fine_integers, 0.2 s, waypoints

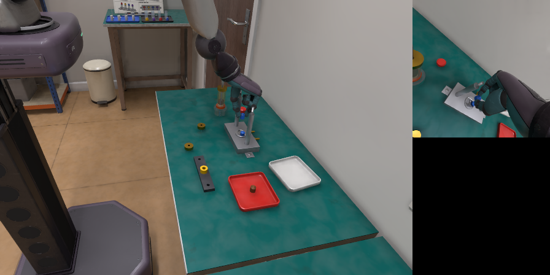R 589 -54 91, 0 -9 -100, 100 0 0, 3, tips 15 33 124, 16 57 125, 7 45 62, -10 43 56, -22 41 51. Base. Camera 306 -677 485, 21 78 -59, 97 -23 5
58900,-5422,9077,21810,21760,-961,301,1524,3303,12424,1592,5717,12517,687,4491,6246,-997,4297,5559,-2171,4142,5079,0,0,0

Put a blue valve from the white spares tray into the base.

58874,-5447,5903,21798,21753,-950,0,1532,4027,12239,1713,4951,12291,683,4496,6243,-1011,4327,5540,-2130,4141,5077,-19,49,0
